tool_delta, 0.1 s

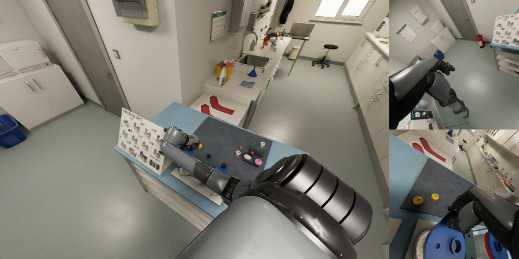R -20 658 505, 0 100 0, 80 0 61, 21, tips 17 27 123, 25 65 125, 6 64 125, -14 43 56. L -577 224 -126, 0 100 0, 62 0 -79, 96, tips 17 13 122, 29 -106 123, 6 -107 125, -18 -107 121. Base. Head -38 45. Camera 825, 0 71 71, 100 0 0

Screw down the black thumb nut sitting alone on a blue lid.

R501499499500500462502t500498500i500500500m500500500r500499500 L500500500 B500500500 E500500
